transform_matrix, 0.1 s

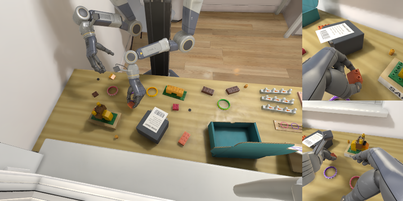R 352 -203 951, 6 57 -82, 99 -10 0, 96, tips 15 -12 123, 21 106 124, 4 106 125, -13 107 122, -28 104 102. L 508 -66 811, 47 -34 -81, -58 -81 0, 15, tips 15 -26 125, 16 -68 125, 7 -44 66, -10 -41 58, -22 -41 53. Base. Camera 869 148 1521, -48 -14 -87, -16 98 -7
right matrix: 0.086 0.995 0.058 0.352 0.813 -0.104 0.573 -0.203 0.576 -0.003 -0.817 0.951; gripper: 0.096; thumb: 0.015 -0.012 0.123; index: 0.021 0.106 0.124; middle: 0.004 0.106 0.125; ring: -0.013 0.107 0.122; little: -0.028 0.104 0.102
left matrix: 0.661 -0.584 0.471 0.508 -0.474 -0.812 -0.341 -0.066 0.582 0.002 -0.813 0.811; gripper: 0.015; thumb: 0.015 -0.026 0.125; index: 0.016 -0.068 0.125; middle: 0.007 -0.044 0.066; ring: -0.010 -0.041 0.058; little: -0.022 -0.041 0.053
base: 0.000 0.000 0.000

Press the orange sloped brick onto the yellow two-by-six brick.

right matrix: 0.086 0.995 0.058 0.352 0.814 -0.104 0.572 -0.202 0.575 -0.002 -0.818 0.951
left matrix: 0.576 -0.704 0.416 0.494 -0.568 -0.710 -0.416 -0.034 0.588 0.003 -0.809 0.819; gripper: 0.000; thumb: 0.016 -0.039 0.121; index: 0.017 -0.055 0.122; middle: 0.007 -0.044 0.064; ring: -0.010 -0.041 0.057; little: -0.022 -0.041 0.052
